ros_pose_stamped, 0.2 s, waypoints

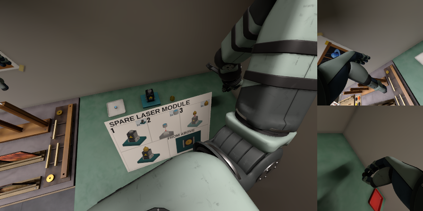R 283 -488 191, 0 0 -100, -6 -100 0, 8, tips 13 29 104, 20 51 105, 5 48 105, -8 36 47. L 524 212 426, 0 0 -100, -100 0 0, 81, tips 13 10 103, 18 -89 104, 3 -89 105, -11 -90 102. Base. Head -29 60. Camera 112 -33 684, 43 -24 -87, -48 -88 0
right_pose: {position: {x: 0.2826, y: -0.4882, z: 0.1912}, orientation: {x: -1.000, y: 0.028, z: 0.000, w: 0.001}}
right_gripper: {position: 0.0080}
right_thumb: {thumb_x: 0.0132, thumb_y: 0.0291, thumb_z: 0.1038}
right_index: {index_x: 0.0198, index_y: 0.0514, index_z: 0.1051}
right_middle: {middle_x: 0.0049, middle_y: 0.0481, middle_z: 0.1046}
right_ring: {ring_x: -0.0083, ring_y: 0.0365, ring_z: 0.0466}
left_pose: {position: {x: 0.5240, y: 0.2123, z: 0.4256}, orientation: {x: 0.707, y: -0.707, z: -0.001, w: 0.001}}
left_gripper: {position: 0.0806}
left_thumb: {thumb_x: 0.0126, thumb_y: 0.0103, thumb_z: 0.1033}
left_index: {index_x: 0.0177, index_y: -0.0890, index_z: 0.1043}
left_middle: {middle_x: 0.0034, middle_y: -0.0895, middle_z: 0.1053}
left_ring: {ring_x: -0.0105, ring_y: -0.0901, ring_z: 0.1021}
base: {forward: 0.0000, left: 0.0000, turn_left: 0.000}
head: {pan: -0.498, tilt: 1.051}

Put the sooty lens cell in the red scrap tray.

right_pose: {position: {x: 0.2345, y: -0.5086, z: 0.1765}, orientation: {x: -0.993, y: 0.118, z: 0.001, w: 0.000}}
right_gripper: {position: 0.0000}
right_thumb: {thumb_x: 0.0153, thumb_y: 0.0412, thumb_z: 0.0997}
right_index: {index_x: 0.0186, index_y: 0.0440, index_z: 0.1027}
right_middle: {middle_x: 0.0049, middle_y: 0.0443, middle_z: 0.1032}
right_ring: {ring_x: -0.0083, ring_y: 0.0365, ring_z: 0.0465}
base: {forward: -0.0001, left: 0.0000, turn_left: 0.000}
